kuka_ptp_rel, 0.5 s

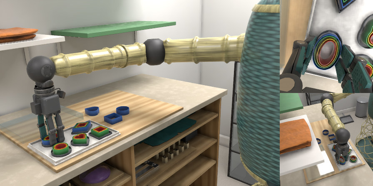R joints 85 2 93 76 -95 -92 -3, 758 243 47, 0 -1 -100, -97 23 0, 50. Torso joints 558. Camera 47 834 469, 49 -82 -31, -86 -50 -4

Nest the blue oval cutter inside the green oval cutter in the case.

GRIP(67.3)
